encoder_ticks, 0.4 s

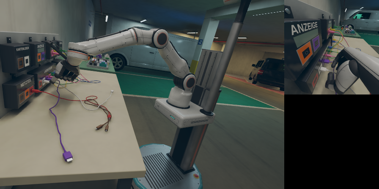R joints 2 45 68 -76 75 122, 830 -211 924, 48 -22 -85, -34 -94 5, 11, tips 25 44 154, 25 90 157, 9 62 105, -14 57 93, -30 56 85. Torso joints 448. Base. Camera 826 721 1210, -50 -81 -31, -86 47 18
2070,2564,2825,1179,2899,3441,11,25,44,154,25,90,157,9,62,105,-14,57,93,-30,56,85,448,0,0,2048

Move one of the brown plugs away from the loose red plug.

2070,2568,2821,1179,2899,3441,11,25,44,154,24,89,156,9,62,105,-14,57,93,-30,56,84,448,-45,9,2048
